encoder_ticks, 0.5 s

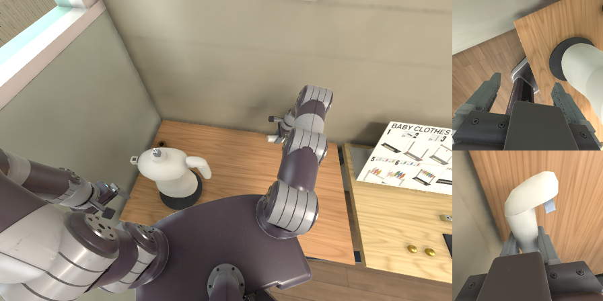R joints 36 81 -6 76 17 35 59, 465 -437 71, 5 17 -98, -94 33 1, 35. L joints 35 -2 26 137 0 19 -1, 234 310 295, 0 0 -100, 56 -83 0, 94. Torso joints 749. Base. Camera 6 -19 908, 48 -13 -87, -27 -96 0
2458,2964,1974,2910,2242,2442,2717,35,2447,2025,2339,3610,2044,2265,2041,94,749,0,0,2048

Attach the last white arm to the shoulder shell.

2416,2739,2013,3150,2265,2397,2694,26,2447,2025,2339,3610,2045,2265,2041,94,749,0,0,2048
